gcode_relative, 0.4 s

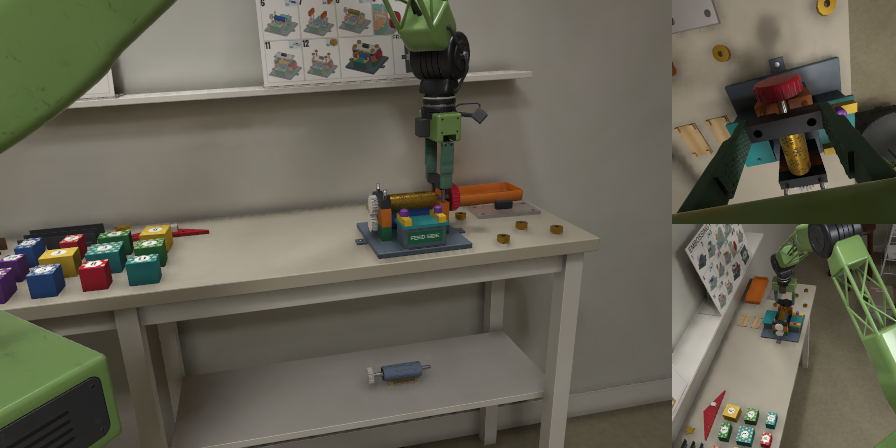R 960 -97 118, 0 0 -100, -73 -69 0, 73. Base. Camera -22 -498 382, 79 53 -32, 54 -84 -5

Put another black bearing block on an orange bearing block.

G91 G1 X-0.2 Y0.0 Z-9.6 A0.0 B0.0 C0.0 S63.8
